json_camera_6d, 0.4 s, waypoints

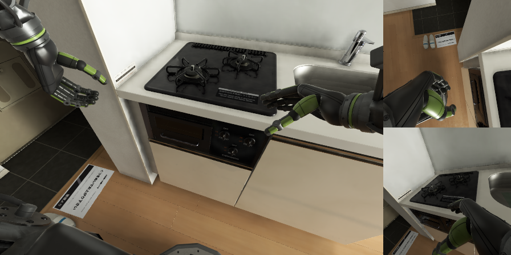R 179 -34 390, -75 32 58, 23 -69 68, 96, tips 15 -12 123, 21 106 124, 4 106 125, -13 107 122, -28 104 102. L -239 -101 421, 69 31 65, 70 -52 -49, 37, tips 15 -20 124, 21 -72 126, 4 -72 125, -12 -72 122, -27 -74 109. Camera 575, 0 -69 -72
{"right": {"position": [0.179, -0.034, 0.390], "rotation": [-0.623, -0.642, -0.447, 0.227, -0.694, 0.683], "gripper": 0.096, "thumb": [0.015, -0.012, 0.123], "index": [0.021, 0.106, 0.124], "middle": [0.004, 0.106, 0.125], "ring": [-0.013, 0.107, 0.122], "little": [-0.028, 0.104, 0.102]}, "left": {"position": [-0.239, -0.101, 0.421], "rotation": [-0.185, -0.796, 0.577, 0.698, -0.519, -0.493], "gripper": 0.037, "thumb": [0.015, -0.020, 0.124], "index": [0.021, -0.072, 0.126], "middle": [0.004, -0.072, 0.125], "ring": [-0.012, -0.072, 0.122], "little": [-0.027, -0.074, 0.109]}}

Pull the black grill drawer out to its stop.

{"right": {"position": [0.179, -0.034, 0.391], "rotation": [-0.622, -0.642, -0.447, 0.226, -0.695, 0.683], "gripper": 0.096, "thumb": [0.015, -0.012, 0.123], "index": [0.021, 0.106, 0.124], "middle": [0.004, 0.106, 0.125], "ring": [-0.013, 0.107, 0.122], "little": [-0.028, 0.104, 0.102]}, "left": {"position": [-0.229, -0.058, 0.463], "rotation": [-0.261, -0.469, 0.844, 0.442, -0.835, -0.327], "gripper": 0.027, "thumb": [0.015, -0.025, 0.124], "index": [0.021, -0.068, 0.125], "middle": [0.004, -0.069, 0.125], "ring": [-0.012, -0.070, 0.122], "little": [-0.027, -0.072, 0.109]}}
